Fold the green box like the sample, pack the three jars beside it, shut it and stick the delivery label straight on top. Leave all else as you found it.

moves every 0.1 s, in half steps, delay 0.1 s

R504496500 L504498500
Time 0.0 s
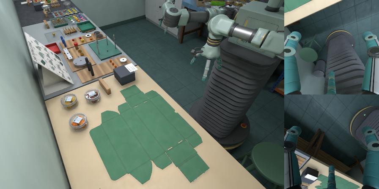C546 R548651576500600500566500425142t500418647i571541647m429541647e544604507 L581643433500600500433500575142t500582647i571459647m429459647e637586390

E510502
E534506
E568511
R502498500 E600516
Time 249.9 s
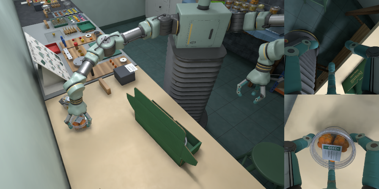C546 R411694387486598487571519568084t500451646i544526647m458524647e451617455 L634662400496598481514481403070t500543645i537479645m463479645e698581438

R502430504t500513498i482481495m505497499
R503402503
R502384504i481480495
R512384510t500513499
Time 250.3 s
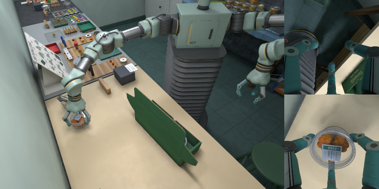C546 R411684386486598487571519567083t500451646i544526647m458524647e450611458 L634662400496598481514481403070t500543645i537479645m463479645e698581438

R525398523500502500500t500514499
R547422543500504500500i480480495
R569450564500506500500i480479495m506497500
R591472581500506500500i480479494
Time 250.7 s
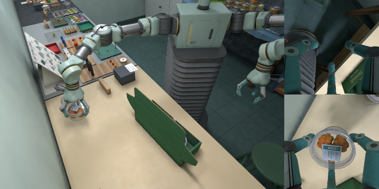C546 R415669390486598487572519567083t500451646i544526647m457524646e445605467 L634662400496598481514481403070t500543645i537479645m463479645e698581438

R604486591500508500500t500515499i479479494
R612492597501508498500
R616494598501508498500i479478493m506497499
R617494597501508498500t500516498i478478493
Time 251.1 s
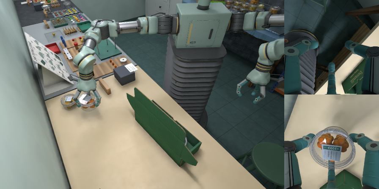C546 R429667402485598487574520564083t500451647i544526647m457524647e441607481 L634662400496598481514481403070t500543645i537479645m463479645e698581438

R617496594501508498500m507497499
R615496587i478477493
R613496580
R612498575503502497500t500517498i477477493
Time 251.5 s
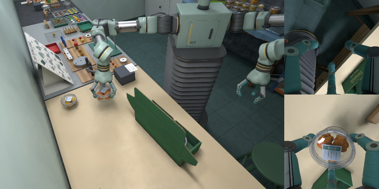C546 R447667417485598488577520561083t500451647i544526647m458524647e439611493 L634662400496598481514481403070t500543645i537479645m463479645e698581437

R613498570
R611498563i476476492
R610496558503500497500
R606496544m508497499
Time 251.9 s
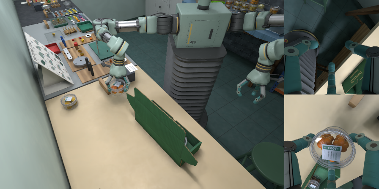C546 R465667428485598489578519560083t500451647i544526647m458524647e439612496 L634662400496598481514481403070t500543645i537479645m463479645e698581437

R600496519t500518498
R594498488i475475492e513462408 Le497502497
R588498455500500500500i475475491
R582498430499500502500
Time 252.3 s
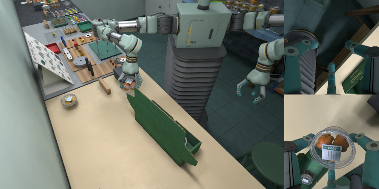C546 R481667432486598489578517560083t500451647i544526647m458524647e440610489 L634662400496598481514481403070t500543645i537479645m463479645e698581437

R579498415t500518497i474475491
R580498407499500502500
R580498400t500519497i474474490
R582500394i473474490m508496499
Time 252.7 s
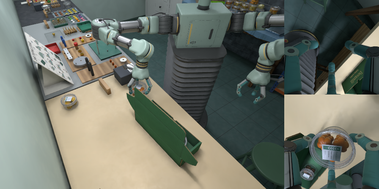C546 R493667419485598489578518560083t500451647i544526647m458524647e446601468 L634662399496598481514481403070t500543645i537479645m463479645e698581437

R584500386
R585500381m509496499
R585500378i472473490
R585500378i472473489
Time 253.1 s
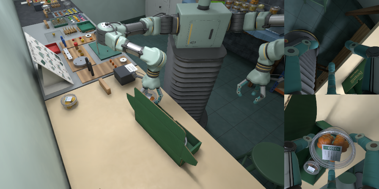C546 R506668402485598489578519560083t500451647i544526647m458524647e457598447 L634662400496598481514481403070t500543645i537479645m463479645e698581437

R585500378t500519497
R574500398
R551498433i471472489
R525498469497500500500
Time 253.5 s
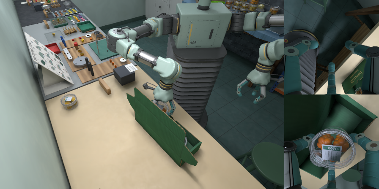C546 R519668382485598489578518560083t500451647i543526647m458524647e473598431 L634662400496598481514481403070t500543645i537479645m463479645e698581438

Rm509495499
Rt500520497
Rm510495499
Ri470472488
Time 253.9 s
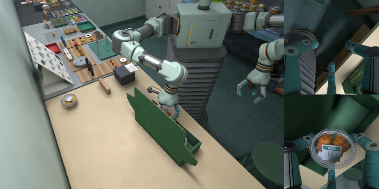C546 R522669378485598488578519560083t500451647i543526647m458524647e476598428 L634662400496598481514481403070t500543645i537479645m463479645e698581438

Ri470471488
hold
R497498500
hold
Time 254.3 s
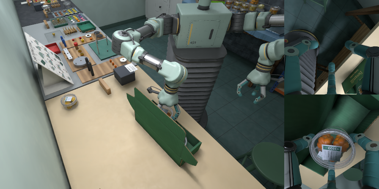C546 R522669378485598488578519560082t500451647i543525647m458524647e476599428 L634662400496598481514481403070t500543645i537479645m463479645e698581438

hold
Rt500521497i469471488
Ri469470488m511495499
hold
R500500503
R500526503
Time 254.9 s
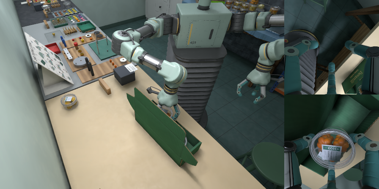C546 R522669378485598488578519560082t500451647i543525647m458524647e476599428 L634662400496598481514481403070t500543645i537479645m463479645e698581438

R499556504e508528491
R497580503e510544488
R499588502m512495498
R500582503
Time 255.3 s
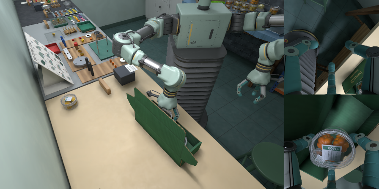C546 R522678378485598488578519560082t500451647i543525647m458524647e477604427 L634662400496598481514481403070t500543645i537479645m463479645e698581438

R500574503t500522496
R504560498
R508548493
R517530483
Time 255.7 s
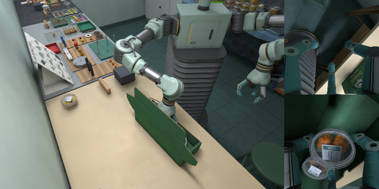C546 R522690377485598489578519560082t500451647i543525647m458524647e478611425 L634662400496598481514481403070t500543645i537479645m463479645e698581438

R523514475
R528504469
R528500466
R522500476t500523496
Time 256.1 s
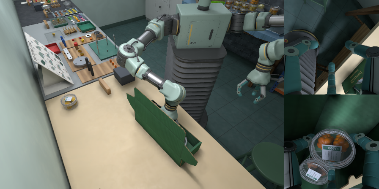C546 R525693374485598488578519560082t500451647i543525647m458524646e482613423 L634662400496598481514481403070t500543645i537479645m463479645e698581438

R511498486
R505498497m512494498
hold
hold
